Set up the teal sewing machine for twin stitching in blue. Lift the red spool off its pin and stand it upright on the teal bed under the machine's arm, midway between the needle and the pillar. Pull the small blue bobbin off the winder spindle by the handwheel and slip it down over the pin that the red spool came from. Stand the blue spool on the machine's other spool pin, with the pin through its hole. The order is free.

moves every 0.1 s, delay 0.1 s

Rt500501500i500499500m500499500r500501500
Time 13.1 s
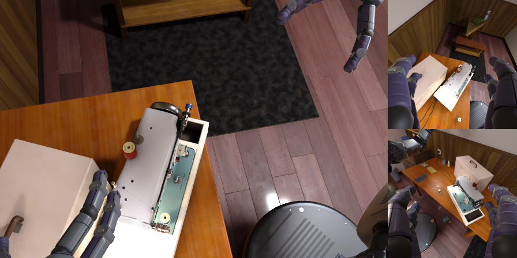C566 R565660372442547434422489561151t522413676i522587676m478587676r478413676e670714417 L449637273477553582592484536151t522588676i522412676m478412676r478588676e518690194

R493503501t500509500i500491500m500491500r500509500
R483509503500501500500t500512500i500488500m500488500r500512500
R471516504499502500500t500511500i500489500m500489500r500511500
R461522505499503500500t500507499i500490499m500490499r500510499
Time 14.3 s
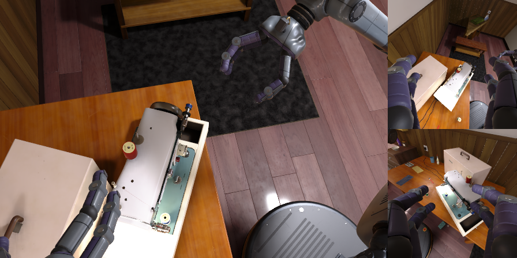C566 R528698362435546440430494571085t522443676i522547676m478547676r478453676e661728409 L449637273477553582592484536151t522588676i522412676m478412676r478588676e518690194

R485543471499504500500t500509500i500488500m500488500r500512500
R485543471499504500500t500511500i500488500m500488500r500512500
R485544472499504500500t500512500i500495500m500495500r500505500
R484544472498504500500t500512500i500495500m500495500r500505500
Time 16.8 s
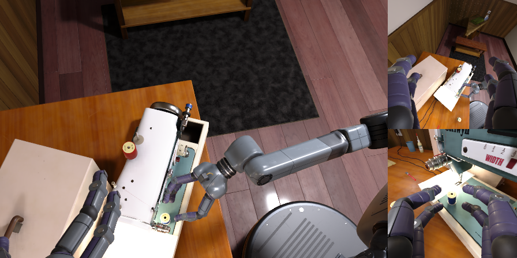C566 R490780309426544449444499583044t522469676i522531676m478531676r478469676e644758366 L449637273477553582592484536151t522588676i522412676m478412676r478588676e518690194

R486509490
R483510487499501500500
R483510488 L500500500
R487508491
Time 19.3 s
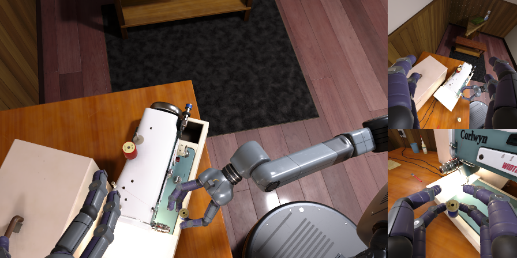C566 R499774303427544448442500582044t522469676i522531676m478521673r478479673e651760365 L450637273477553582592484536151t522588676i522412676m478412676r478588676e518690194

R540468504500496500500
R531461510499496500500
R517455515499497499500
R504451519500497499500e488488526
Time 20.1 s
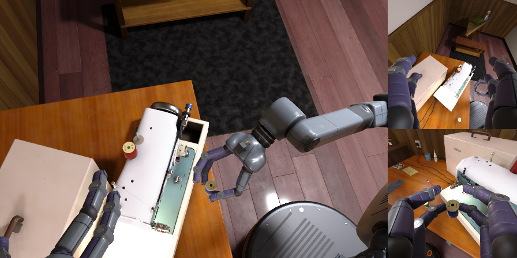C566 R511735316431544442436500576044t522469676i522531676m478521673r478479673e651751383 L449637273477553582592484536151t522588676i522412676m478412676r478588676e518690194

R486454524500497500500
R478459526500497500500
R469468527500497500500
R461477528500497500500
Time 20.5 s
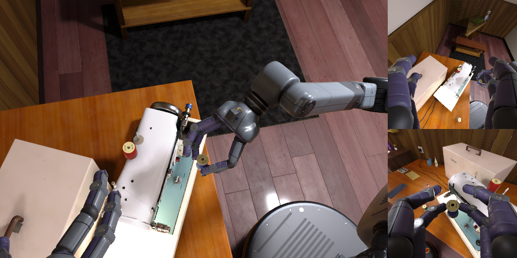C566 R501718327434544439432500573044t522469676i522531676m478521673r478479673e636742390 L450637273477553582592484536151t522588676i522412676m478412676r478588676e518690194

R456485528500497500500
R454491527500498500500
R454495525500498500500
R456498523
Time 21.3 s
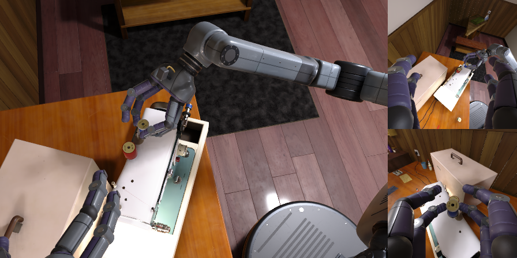C566 R465714345438543434427501569044t522469676i522531676m478521673r478479673e607724386 L449637273477553582592484536151t522588676i522412676m478412676r478588676e518690194

R490506503
R497502501
hold
hold
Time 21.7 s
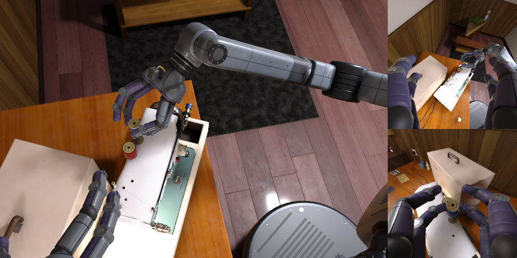C566 R462715346438543435428500569044t522469676i522531676m478521673r478479673e605723385 L449637273477553582592484536151t522588676i522412676m478412676r478588676e518690194

R500501499501501500500
R500502497502500499500
R500503498
R500504499
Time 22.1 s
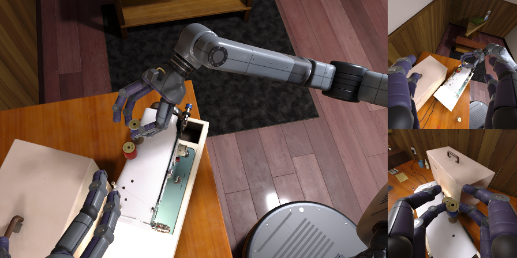C566 R462716345438545436428500569044t522469676i522531676m478521673r478479673e605722385 L449637273477553582592484536151t522588676i522412676m478412676r478588676e518690194

R501506500
R501507500
R500511500
R500515500
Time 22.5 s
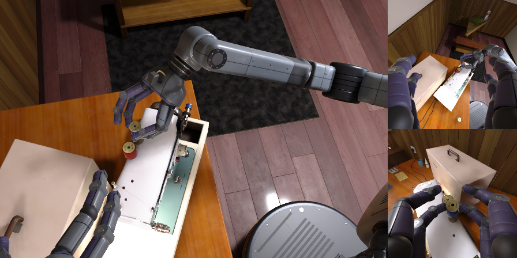C566 R462720345438545436428500569044t522469676i522531676m478521673r478479673e606724385 L449637273477553582592484536151t522588676i522412676m478412676r478588676e518690194

R501520500
R501522501
R500517501
R500510500
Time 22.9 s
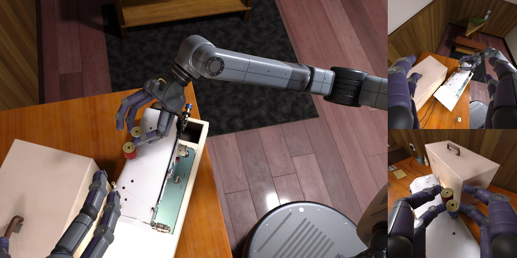C566 R462728345438545436428500569044t522469676i522531676m478521673r478479673e608727383 L449637273477553582592484536151t522588676i522412676m478412676r478588676e518690194

R500504500
hold
hold
hold
Rt500497500i500504500m500508500r500492500
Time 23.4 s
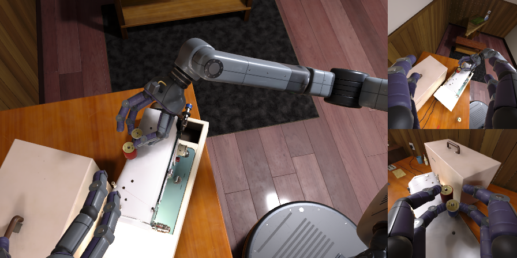C566 R462730345438545436428500569044t522469676i522531676m478521673r478479673e608727383 L449637273477553582592484536151t522588676i522412676m478412676r478588676e518690194

Rm500506499r500494499
Rt500497500m500506498r500494498
Rm500509500r500491500
Rm500509503r500491503
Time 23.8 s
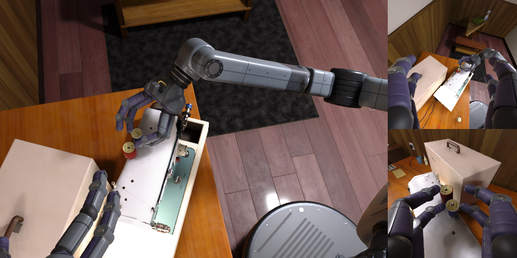C566 R462730345438545436428500569051t522465676i522535676m478529672r478471672e608727383 L449637273477553582592484536151t522588676i522412676m478412676r478588676e518690194

Rm500505503r500495503
Rm500502502r500498502
Rr500500501
Rm500501501
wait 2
R498499494
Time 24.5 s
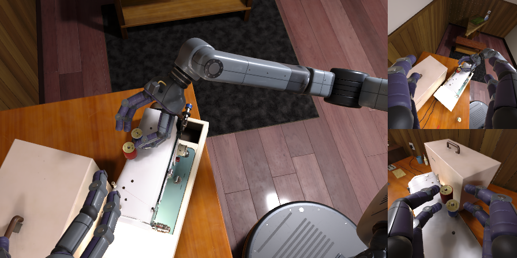C566 R462730345438545436428500569051t522465676i522535676m478536676r478465676e608727383 L449637273477553582592484536151t522588676i522412676m478412676r478588676e518690194

R496498487
R494497484500500501500
R494497484499500501500e496498496
R495498486
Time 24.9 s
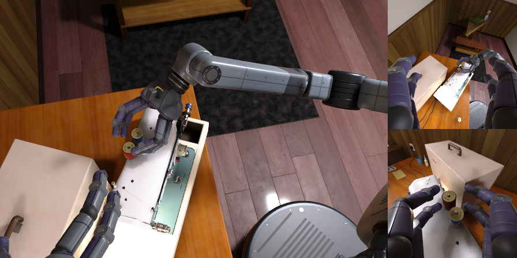C566 R460728339438544435428500569051t522465676i522535676m478536676r478465676e606727381 L449637273477553582592484536151t522588676i522412676m478412676r478588676e518690194

R496499490
R498500494
hold
hold
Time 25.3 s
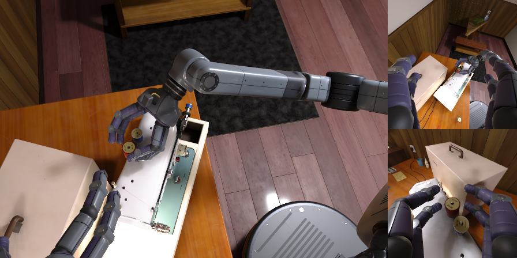C566 R458728336438544435428500569051t522465676i522535676m478536676r478465676e604726380 L449637273477553582592484536151t522588676i522412676m478412676r478588676e518690194

hold
Rm500494502r500506502
Rm500487497r500513497
Rm500487497r500513497
Rm500487496r500513496
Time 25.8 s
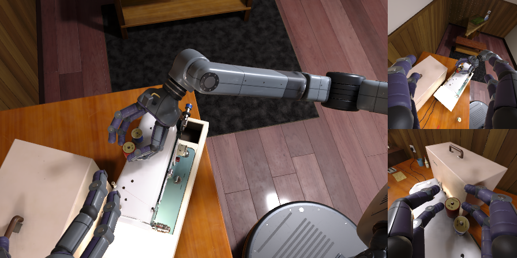C566 R458728336438544435428500569051t522465676i522535676m478526674r478475674e605726380 L449637273477553582592484536151t522588676i522412676m478412676r478588676e518690194

Rm500487496r500513496
R501499500
Rr500512496
hold
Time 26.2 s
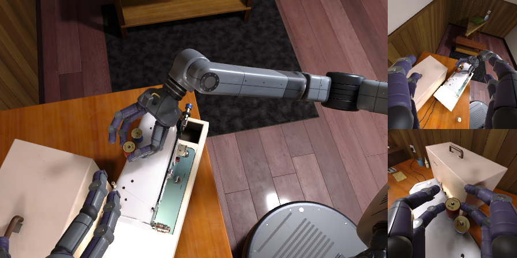C566 R458728336438544435428500569051t522465676i522535676m478525674r478477674e605726380 L449637273477553582592484536151t522588676i522412676m478412676r478588676e518690194

hold
R500489500
R500478500
R501472500
R502470500
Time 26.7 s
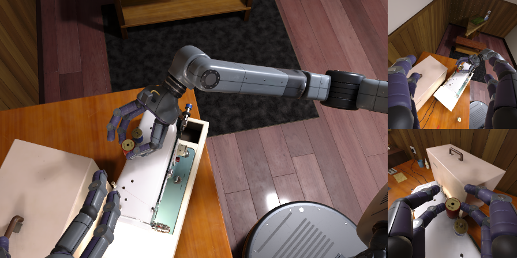C566 R458722336438544435428500569051t522465676i522535676m478525674r478477674e603724381 L449637273477553582592484536151t522588676i522412676m478412676r478588676e518690194

R504468498500501500500
R510472496501502499500
R525484490503506496500
R540497482504510493500
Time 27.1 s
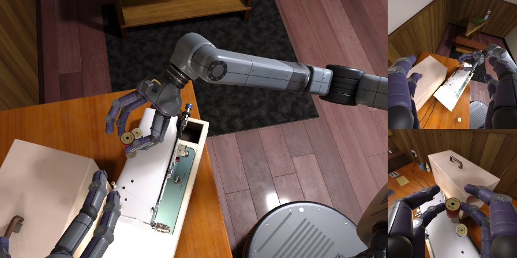C566 R462709334437546438430500571051t522465676i522535676m478525674r478477674e605723384 L449637273477553582592484536151t522588676i522412676m478412676r478588676e518690194

R547504479505512493500
R547506478505513493500
R545511478505513493500e520514506
R543517478505513493500e518514503
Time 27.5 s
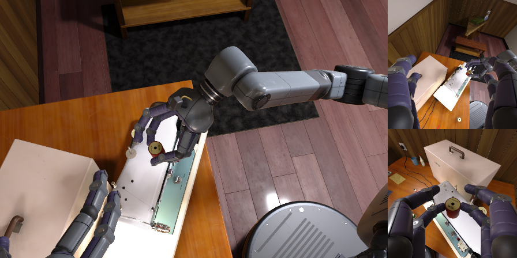C566 R482711326432557455445501584051t522465676i522535676m478525674r478477674e615731388 L450637273477553582592484536151t522588676i522412676m478412676r478588676e518690194

R538526480503514494500e518518497
R533534482502515496500e520521492
R526541485502514498500e523524489
R519545487501514500500e524525487
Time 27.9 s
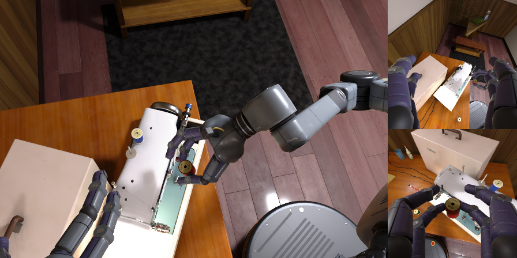C566 R498724318428564473465500594051t522465676i522535676m478525674r478477674e625740385 L449637273477553582592484536151t522588676i522412676m478412676r478588676e518690194

R513549490500513502500e526525486
R509549491499512503500e526523484
R507550492499512503500e526521481
R506550493500512504500e525520480
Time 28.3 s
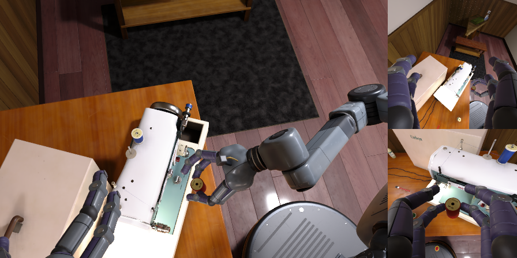C566 R503746315422561488485500599051t522465676i522535676m478525674r478477674e636750378 L449637273477553582592484536151t522588676i522412676m478412676r478588676e518690194

R503548495500512506500e524519479
R499547497500511507500e522517478
R495544498500511509500e518514478
R492540500500510510500e514511479
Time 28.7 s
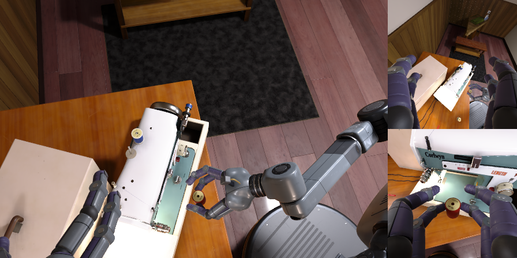C566 R503767313416554503503499600051t522465676i522535676m478525674r478477674e646758368 L449637273477553582592484536151t522588676i522412676m478412676r478588676e518690194

R493531501500507509500
R494520502501505507500e509508481
R497510502e506505486
R500503500500501501500e502502495
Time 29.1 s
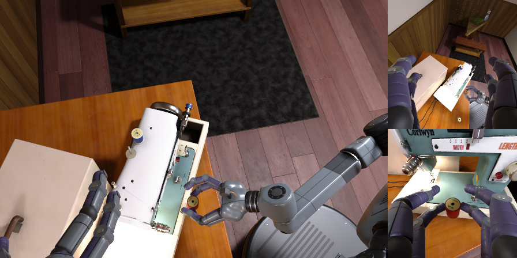C566 R500779314411544512513500599051t522465676i522535676m478525674r478477674e650761361 L449637273477553582592484536151t522588676i522412676m478412676r478588676e518690194

R500500501
hold
hold
hold
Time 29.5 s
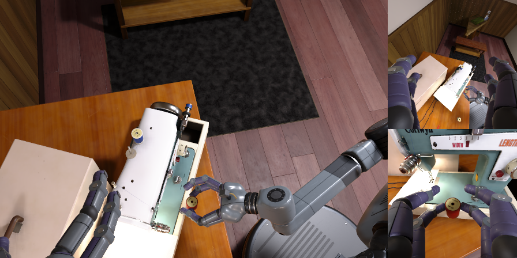C566 R500779314411544512514500599051t522465676i522535676m478525674r478477674e649761361 L449637273477553582592484536151t522588676i522412676m478412676r478588676e518690194

R488501502e497503486
R475503504e488502480
R467504504
R462504505
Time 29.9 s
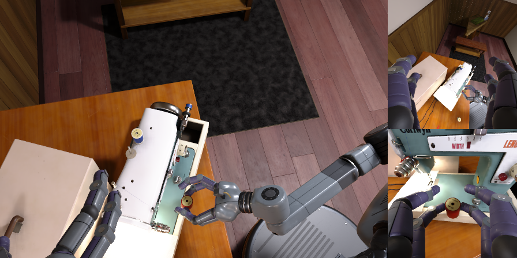C566 R493780315411544512514500599051t522465676i522535676m478525674r478477674e644761355 L450637273477553582592484536151t522588676i522412676m478412676r478588676e518690194

R460505506
R462505506500499499500e467490495
R469504505e472491498
R478504504e480493497
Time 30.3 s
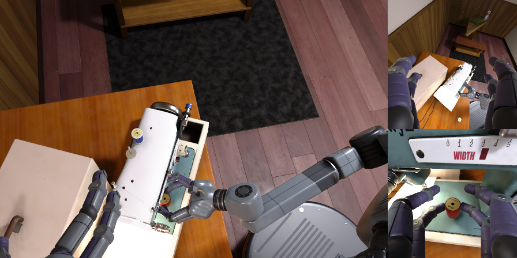C566 R475783317411544512513499599051t522465676i522535676m478525674r478477674e630758351 L449637273477553582592484536151t522588676i522412676m478412676r478588676e518690194

R486504502500500500500
R492503501
R497502501
hold
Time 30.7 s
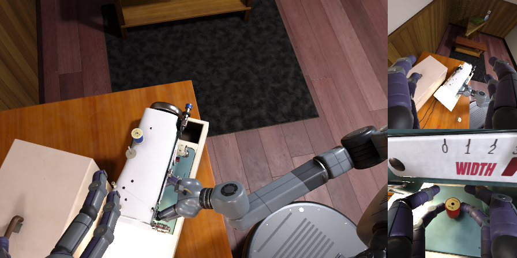C566 R470785318411545512513499599051t522465676i522535676m478525674r478477674e627756350 L449637273477553582592484536151t522588676i522412676m478412676r478588676e518690194

R500499500
hold
Rm500508500r500492500
Rr500493499
Rm500507499
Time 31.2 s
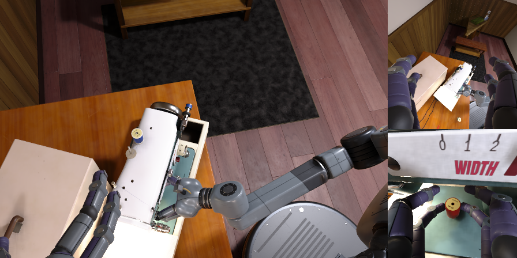C566 R469785318411544512513500599051t522465676i522535676m478529674r478472673e627756350 L449637273477553582592484536151t522588676i522412676m478412676r478588676e518690194

Rm500508500r500490501
Rm500504501r500494502
Rm500502502r500496502
hold
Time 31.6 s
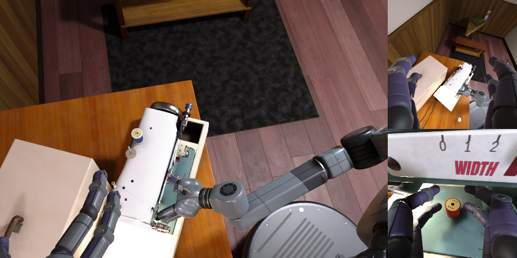C566 R469785318411544512513500599051t522465676i522535676m478535676r478465676e627756350 L449637273477553582592484536151t522588676i522412676m478412676r478588676e518690194

hold
Rr500501501
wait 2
R512498499m500499500
R525496497
R537494495e529510509
R545492494e535510511
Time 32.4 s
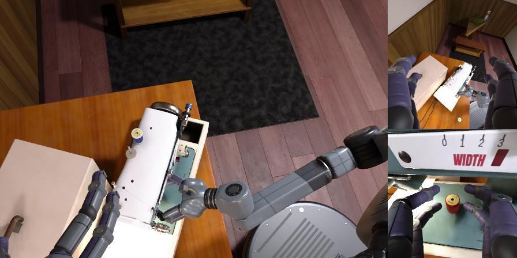C566 R477783317411545512513500599051t522465676i522535676m478535676r478465676e635759353 L449637273477553582592484536151t522588676i522412676m478412676r478588676e518690194

R549489497498501500500e539509510
R547486500495501499500e539507510
R539481507490502497500e533504510
R530478515485503496500e526501510
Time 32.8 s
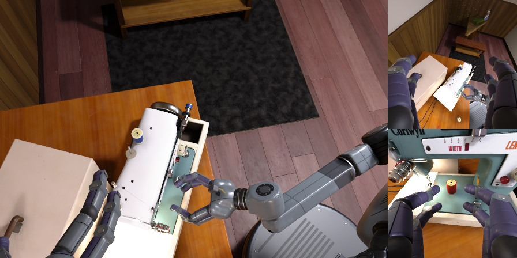C566 R498778316412546510514505599051t522465676i522535676m478535676r478465676e652762358 L449637273477553582592484536151t522588676i522412676m478412676r478588676e518690194

R521477518483504496500e519499510
R515477520483504496500
R511478521483503496500
R510480522483503495500
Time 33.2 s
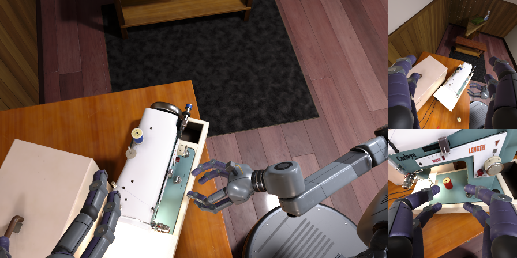C566 R507768324415553501520529594051t522465676i522535676m478534676r478465676e659762362 L449637273477553582592484536151t522588676i522412676m478412676r478588676e518690194

R509481522483503495500e505497510
R508483524483503496500e505497512
R507484525483504496500e505497511
R506486526483504496500
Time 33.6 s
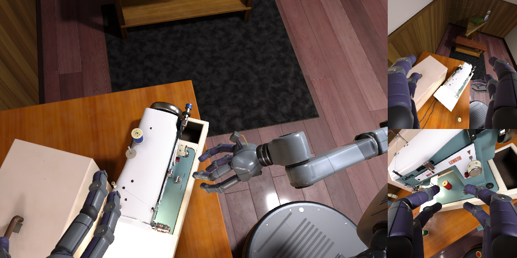C566 R511760334419558490527551582051t522465676i522535676m478534676r478465676e662760367 L449637273477553582592484536151t522588676i522412676m478412676r478588676e518690194

R505487527483503496500
R504489528483503496500
R503490529483503495500
R503491529483503495500
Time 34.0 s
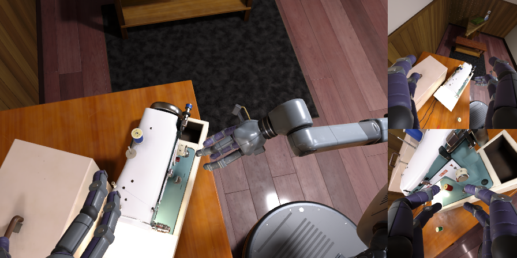C566 R513755346422559479534569564051t522465676i522535676m478534676r478465676e663759370 L449637273477553582592484536151t522588676i522412676m478412676r478588676e518690194

R502492530483503496500
R501494531483503496500e499495511
R501494531483503496500
R502494531483503496500
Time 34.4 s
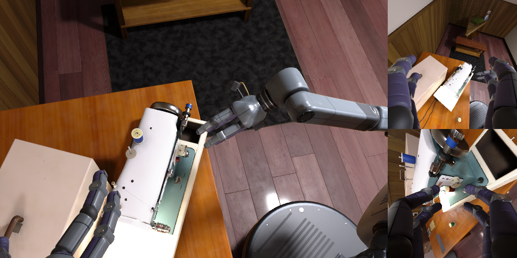C566 R514751359424556467542581541051t522465676i522535676m478534676r478465676e662757374 L449637273477553582592484536151t522588676i522412676m478412676r478588676e518690194

R501494531483503496500
R501494530483503496500
R501494530483503496500
R500494531484503496500
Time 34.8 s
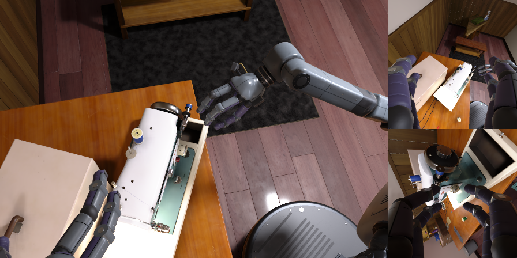C566 R514749370426551457548586520051t522465676i522535676m478534676r478465676e661756376 L449637273477553582592484536151t522588676i522412676m478412676r478588676e518690194

R497495531484502496500
R492497530483503496500
R481500527486503496500
R473503520491502497500
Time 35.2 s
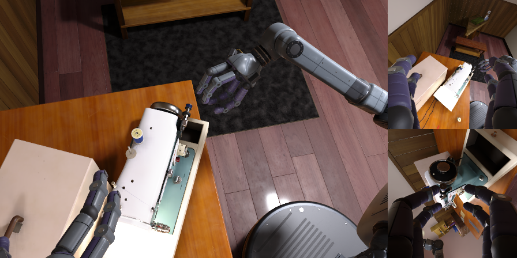C566 R511746385427543447554584492051t522465676i522535676m478534676r478465676e651753380 L450637273477553582592484536151t522588676i522412676m478412676r478588676e518690194

R474504512496501499500
R480504505
R489502501
hold
